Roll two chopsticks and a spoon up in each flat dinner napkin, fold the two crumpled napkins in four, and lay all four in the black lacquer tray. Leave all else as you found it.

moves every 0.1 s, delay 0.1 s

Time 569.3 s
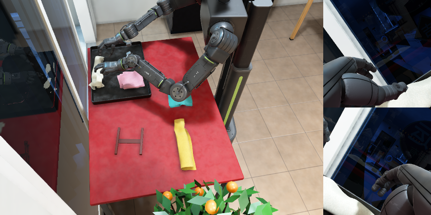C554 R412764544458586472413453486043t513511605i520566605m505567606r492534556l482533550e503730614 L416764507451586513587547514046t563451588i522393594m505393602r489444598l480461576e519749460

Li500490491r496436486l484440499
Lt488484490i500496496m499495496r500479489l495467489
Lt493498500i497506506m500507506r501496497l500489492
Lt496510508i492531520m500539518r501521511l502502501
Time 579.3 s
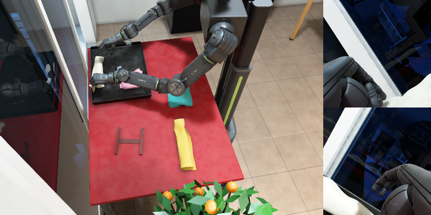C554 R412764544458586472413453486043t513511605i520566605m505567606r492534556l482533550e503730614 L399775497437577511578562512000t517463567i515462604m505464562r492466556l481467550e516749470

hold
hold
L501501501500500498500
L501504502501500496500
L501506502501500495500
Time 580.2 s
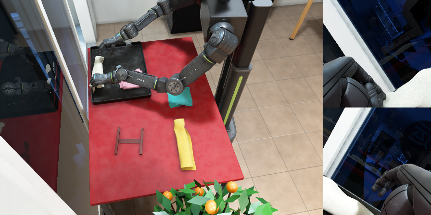C554 R412764544458586472413453486043t513511605i520566605m505567606r492534556l482533550e503730614 L400779499444582512583555513000t517463567i515462604m505464562r492466556l481467550e514747470

L504507500501500494500e494493494
L505506500501500495500
L506506501501500495500
L507505501
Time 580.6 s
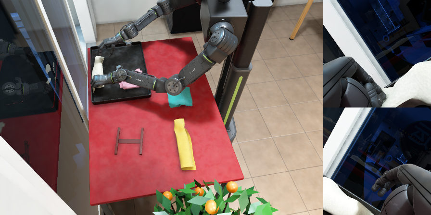C554 R412764544458586472413453486043t513511605i520566605m505567606r492534556l482533550e503730614 L401781499449585513586549514000t517463567i515462604m505464562r492466556l481467550e513746468

L507504501500500497500
L509503501
L509502502
L509501502
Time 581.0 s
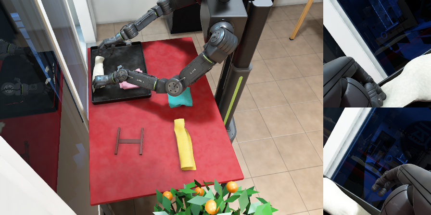C554 R412764544458586472413453486043t513511605i520566605m505567606r492534556l482533550e503730614 L404783499451586513587547514000t517463567i515462604m505464562r492466556l481467550e515747467

L508500501
hold
L504499500
hold
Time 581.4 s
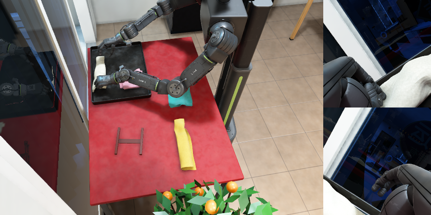C554 R412764544458586472413453486043t513511605i520566605m505567606r492534556l482533550e503730614 L406783499451586513587547514000t517463567i515462604m505464562r492466556l481467550e516748466

Li500498501
hold
L501498500
L500494500
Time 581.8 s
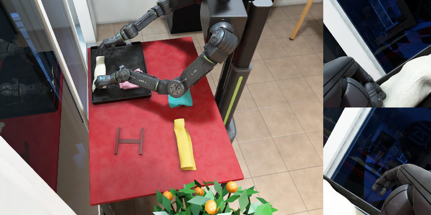C554 R412764544458586472413453486043t513511605i520566605m505567606r492534556l482533550e503730614 L406783499451587513587547514000t517463567i515460605m505464562r492466556l481467550e516748466

L500488500
L501481500
L503475500
L507473500501500499500
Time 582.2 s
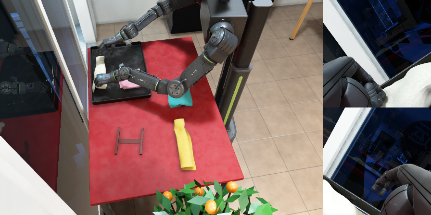C554 R412764544458586472413453486043t513511605i520566605m505567606r492534556l482533550e503730614 L406778499451586513587547514000t517463567i515460605m505464562r492466556l481467550e516747464

L512474499501501498500
L516476499501501497500
L519478499500500497500
L521480499500500496500
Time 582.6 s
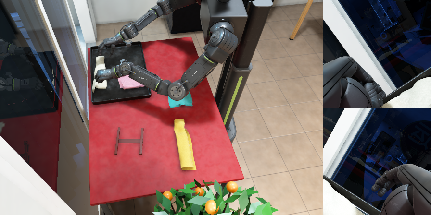C554 R412764544458586472413453486043t513511605i520566605m505567606r492534556l482533550e503730614 L410769499454588514589544514000t517463567i515460605m505464562r492466556l481467550e517747459

L522482499501500496500
L523485499501500496500
L523488499501500497500e507499486
L521491499500500497500e507499488
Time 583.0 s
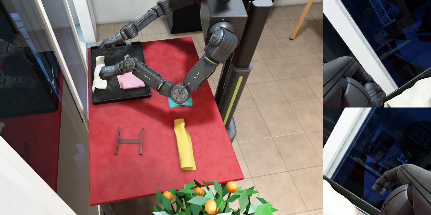C554 R412764544458586472413453486043t513511605i520566605m505567606r492534556l482533550e503730614 L418764499458590514590540514000t517463567i515460605m505464562r492466556l481467550e520747454

L518492499
L514494499500500498500
L511496500501500498500
L507498500
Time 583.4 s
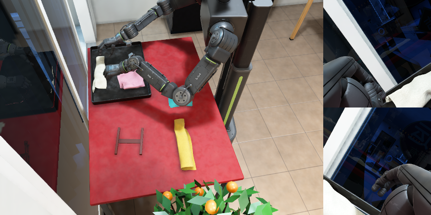C554 R412764544458586472413453486043t513511605i520566605m505567606r492534556l482533550e503730614 L423762498460590514591538515000t517463567i515460605m505464562r492466556l481467550e522747451

hold
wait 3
Lt500500507i499493502m500500504
Lt499507525i500477504m499495519
Lt497527535i502464502m499476536l501500500
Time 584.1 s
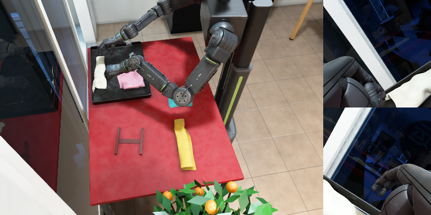C554 R412764544458586472413453486043t513511605i520566605m505567606r492534556l482533550e503730614 L424762498461591515592537515000t517463572i514456606m505464565r492466556l481467550e523747451

Lt496543528i503464499m501456536
Lt497538512i503477497m502457522
Lt498524500i502484496m500469507
Li503490497m500485500
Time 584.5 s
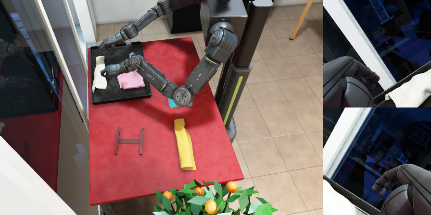C554 R412764544458586472413453486043t513511605i520566605m505567606r492534556l482533550e503730614 L424762498461591515592537515072t513504605i517419607m506421606r492466556l482467550e523747451

hold
hold
Lt500501500i501497499m500499500
B497503501
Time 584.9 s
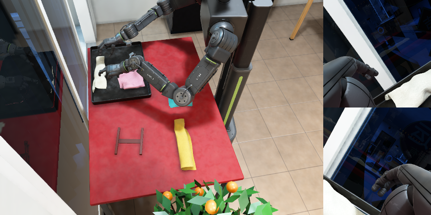C554 R412764544458586472413453486043t513511605i520566605m505567606r492534556l482533550e503730614 L424762498461591515592537515081t513510603i520413605m505411605r492466556l482467550e523747451

B492510504
B486518507
B480525510
B474531512
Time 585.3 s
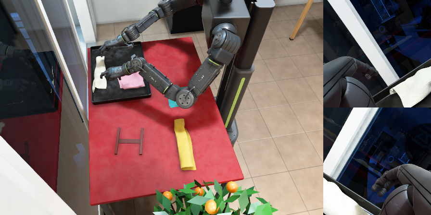C554 R417764535458586471413453485043t513511605i520566605m505567606r492534556l482533550e507730607 L429762490460591514591537516081t513511603i520412605m505410605r492466556l482467550e529747444

B469537514
B465542516
B461547518
B457551520
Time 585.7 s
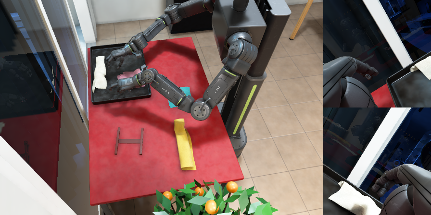C554 R431764512460586470414453481043t513511605i520566605m505567606r492534556l482533550e518730587 L446762467460591512591537520081t513510603i520412605m505410605r492466556l482467550e548747426

B455554521
B453556522
B452557523
B452557523
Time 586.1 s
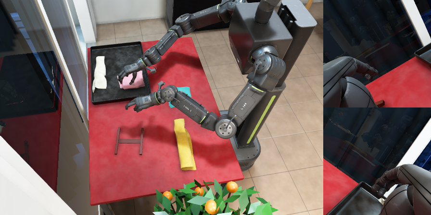C554 R453764480461586467415453476043t513511605i520566605m505567606r492534556l482533550e534730561 L470762436459591510589537526081t513510603i520412605m505410605r492466556l482467550e574747402

B453556522
B454554521
B456552520
B460548519
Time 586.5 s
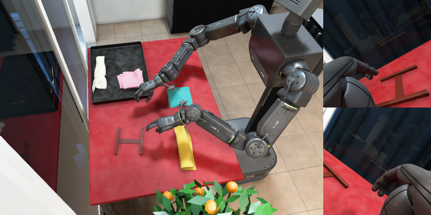C554 R476764450463586465417453471043t513511605i520566605m505567606r492534556l482533550e552730536 L496762408458591508587537531081t513510603i520412605m505410605r492466556l482467550e602747380

B464544517
B468539516
B472533513
B478526510
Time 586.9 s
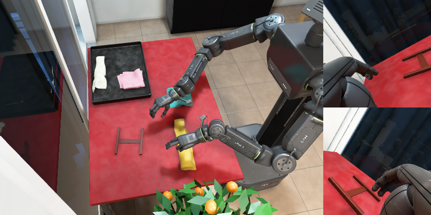C554 R494764429465586464418453467043t513511605i520566605m505567606r492534556l482533550e566730519 L516762388458591506586537535081t513510603i520412605m505410605r492466556l482467550e622747365

B484520507
B490513505
hold
hold
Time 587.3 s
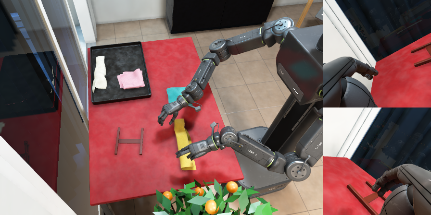C554 R500764422466586463419453466043t513511605i520566605m505567606r492534556l482533550e571730513 L523762381458591505585537537081t513511603i520412605m505410605r492466556l482467550e630747360

hold
hold
hold
hold
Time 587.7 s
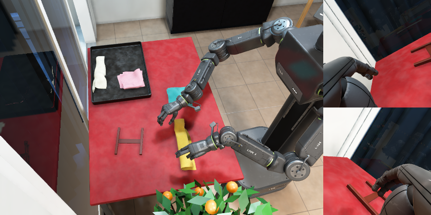C554 R500764423466586463419453466043t513511605i520566605m505567606r492534556l482533550e571730513 L522762382458591505585537536081t513510603i520412605m505410605r492466556l482467550e630747360

hold
hold
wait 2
R504499500501501498500t500498500i500503500m500503500 L502500501501501499500t500497501i500501500m500503500
R508499499502503496500t500492500i500508500m500508500 L502501501501503497500t500494502i500502501
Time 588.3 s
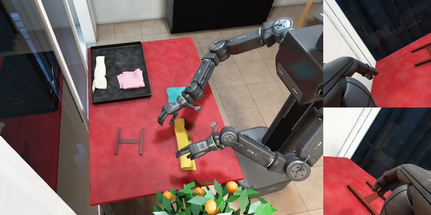C554 R500764423466586463419453466043t513511605i520567605m505567606r492534556l482533550e571730513 L522762382458591505585537536081t513510603i520412605m505410605r492466556l482467550e630747360

R514500498503504493500t500487500i500514500m500513500 L502503502502504494500t500498501i500501500m500502500
R518501497504506490500t500484499i500514500m500516499 L502505502503506492500i500498499
R522502496504507487500 L503507503504507490500
R524504495505509485500i500506500m500506500 L503509504504509489500i500499500
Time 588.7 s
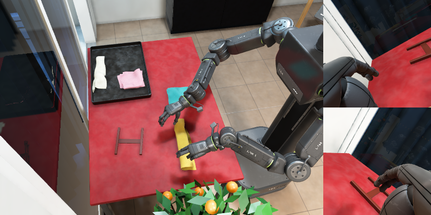C554 R504765422472590468413462469073t513497605i520582606m505582605r492534556l482533550e570729512 L523764382465593509590530533081t513507604i520414605m505413605r492466556l482467550e628745358

R525506495505509484500t500498500 L503511504504509488500
R525508495505508484500 L503512503504509488500
R523510496504507485500 L503512503503508489500
R520511496504507487500 L503513503502507490500
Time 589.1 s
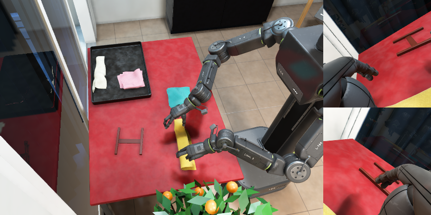C554 R513768421486596475405480477081t513493604i520586605m505586605r492534556l482533550e570730508 L524768384480597517596516524081t513508604i520413605m505413605r492466556l482467550e625742356

R517513497503506489500 L502514503502506491500
R514514498502505490500 L502514503502505492500
R511514499502504492500e500501492 L501512502501504494500
R509513499501503494500 L502511502501503495500
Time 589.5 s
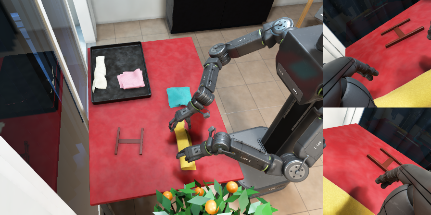C554 R519772420498598478402494483080t513493604i520586605m505586605r492534556l482533550e571731505 L525773385492598520598505517081t513508604i520413605m505413605r492466556l482467550e623741357

R507510499501502496500 L502509502500502496500
R505508499500502497500 L502507501500502497500
R503505500500501498500 L501504501
hold
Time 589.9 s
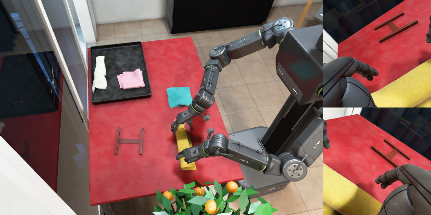C554 R521776419502598479401499486080t513493604i520586605m505586605r492534556l482533550e571732503 L526776385497598520599500515081t513508604i520413605m505413605r492466556l482467550e622741357

hold
R501499501
hold
Rt500503500i500498500m500498500 Lt500496500i500502500m500503500
R499503500t500506500i500496500m500496500 L499503501t500494500i500504500m500505500
R497508500i500496500m500496500 L498508501t500494500i500504500m500505500
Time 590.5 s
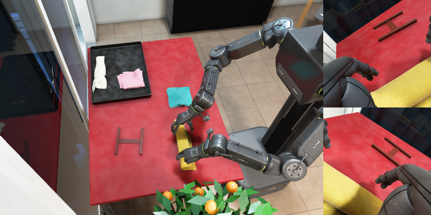C554 R521777419503598479401500486077t513495605i520584606m505585605r492534556l482533550e571732503 L525776385497598520599500514078t513505604i520415606m505415605r492466556l482467550e622741357

R497513500t500504500i500496500m500496500 L498513502i500504500m500505500
R498515500t500501500i499500500m500499500 L498515502t500495501i500502500m500503500
R500514500t500506501i500498500m500497500r500500499l500500499 L500515501t500490501i500504500m500505500r500500498l500499498
R500513500t500501500m500498500r500501500l501500500 L500513500t500501500i500501500m500501500r500499500l501500500
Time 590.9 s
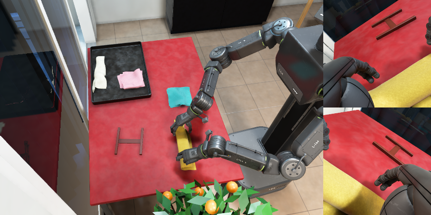C554 R520781419503598479401500486069t513500605i520581606m505581605r492534556l482533550e572733502 L524781386497598520599500514067t513499605i520420605m505420605r492466556l482467550e622742359

R500510501t500503500i500499500m500499500r500501500 L501511500t500503499r500500501
R500508501t500507500i500498500m500497500r500500499l500500499 L501508501r500500501l500500501
R501505501t500498500i500499500m500499500r500499500l500500501 Lt500502500
Rl500500501
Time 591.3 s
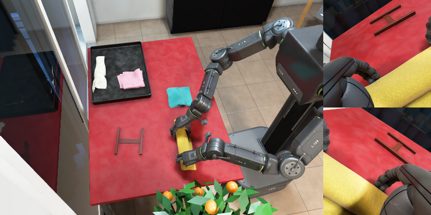C554 R520785419503598479401500486060t513506605i520578606m505578605r492534555l482533549e573734501 L524785386497598520599500514066t513500604i520421606m505421605r492466556l482467550e622743360

Rr500500501l500500501
hold
hold
hold
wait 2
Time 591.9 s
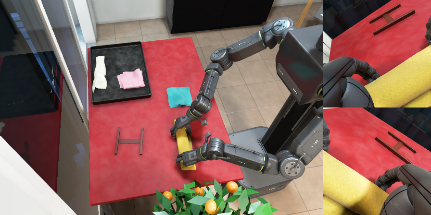C554 R520785419503598479401500486065t513501605i520578606m505578605r492534556l482533550e573735501 L524785386497598520599500514067t513501605i520421606m505421605r492466556l482467550e622743360

hold
R500500500t500503500i500496500m500495500 Lt500496500i500504500m500505500
hold
Rt500503500i500496500m500495500 Lt500496500i500504500m500505500
Rt500503500i500496500m500495500 Lt500496500i500504500m500505500
Rt500503500i500496500m500495500 Lt500496500i500504500m500505500
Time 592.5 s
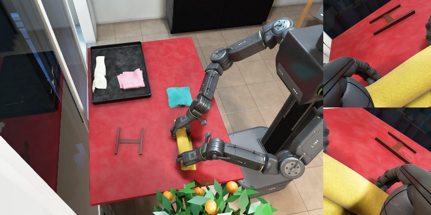C554 R520785419503598479401500486058t513503605i520574606m505574605r492534556l482533550e573734501 L524785386497598520599500514058t513497605i520425605m505426605r492466556l482467550e622743360

Rt500503500i500496500m500495500 Lt500496500i500504500m500505500
Rt500503500i500496500m500495500 Lt500496500i500504500m500505500
Rt500503500i500496500m500495500 Lt500496500i500504500m500505500
Rt500503500i500496500m500495500 Lt500496500i500505500m500505500
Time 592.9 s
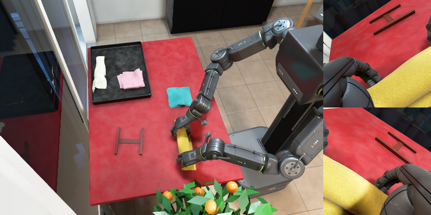C554 R520785419503598479401500486049t513507605i520569606m506569605r492534556l482533550e573734501 L524785386497598520599500514048t513492605i520430605m505432605r492466556l482467550e622743360

Rt500503500i500495500m500495500 Lt500496500i500505500m500505500
Rt500503500i500495500m500495500 Lt500496500i500505500m500505500
Rt500504500i500494500m500495500 Lt500496500i500505500m500505500
Rt500504500i500494500m500495500 Lt500495500i500505500m500505500
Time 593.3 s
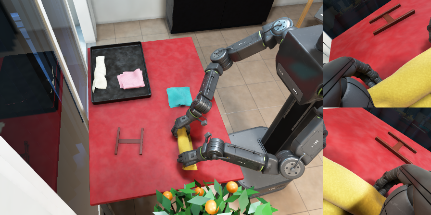C554 R520785419503598479401500486040t513510605i520563606m506563605r492534556l482533550e573734501 L524785386497598520599500514038t513488605i520436606m505438605r492466556l482467550e622743360

Rt500504500i500494500m500495500 Li500506500m500505500
Rt500505500i500494500m500495500 Lt500495500i500506500m500506500
Rt500505500i500494500m500495500 Lt500494500i500507500m500506500
Rt500506499i500493499m500495500 Lt500494500i500507500m500506500
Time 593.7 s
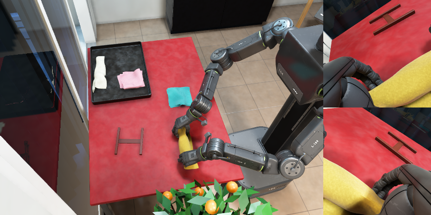C554 R520785419503598479401500486029t513515605i520556606m506558605r492534556l482533550e573734501 L524785386497598520599500514030t512485605i520442606m505443606r492466556l482467550e622743360

Rt500506499i500493499m500495500 Lt500493499i500507499m500506499
Rt500506500i500494500m500495500 Lt500493499i500507499m500507499
Ri500495500m500495500 Lt500494499i500507499m500506499
Rt500504500i500494500m500495500 Lt500494500i500505500m500506500
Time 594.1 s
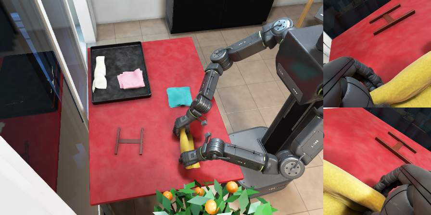C554 R520785419503598479401500486017t513521605i520549606m506552605r492534556l482533550e573734501 L524785386497598520599500514018t513480605i520449605m505449606r492466556l482467550e622743360

Rt500506500i500493499m499495500 Li500505500m500506500
Rt500507500i499492499m499495500 Lt500499500i500506500m500506499
Ri499492499m500494500 Li500507500m500508499
Rt500502499i499492497m500494499 Li499507498m500508498
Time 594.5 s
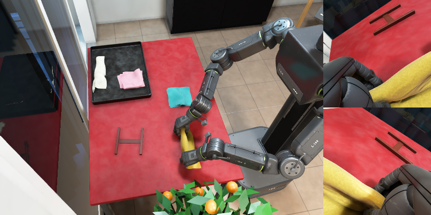C554 R520785419503598479401500486011t513523606i521546607m505547606r492534556l482533550e573734501 L524785386497598520599500514013t512479605i521454606m505453607r492466556l482467550e622743360

Ri499496499m500494499 Li499507498m500508499
Rm500494499 Lt500491499i499504499m499504498
Ri498499500m500494500 L501500500t501485497i499504498m499504497r500500498l501500498
Rt500509499i498496499m499498499 Lt501484497i498505498m499504496
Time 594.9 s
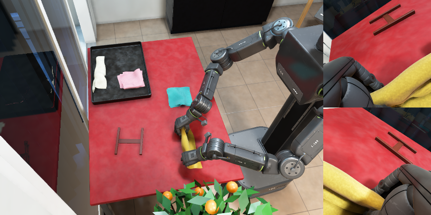C554 R520785419503598479401500486010t513520605i521543606m506542606r492534556l482533550e573734501 L524785386497598520599500514011t512482605i521459605m505458607r492466556l482467550e622743360

Rt501514497i498494498m499496497r500500498l500500498 Lt501487498i498504499m500504498r500500497l501500498
Rt501519496i498492497m499494496 Ll500500498
Rt501518495r500500497l501500498 Lr500500498l500500498
R501500501l501501498 Lr500500498
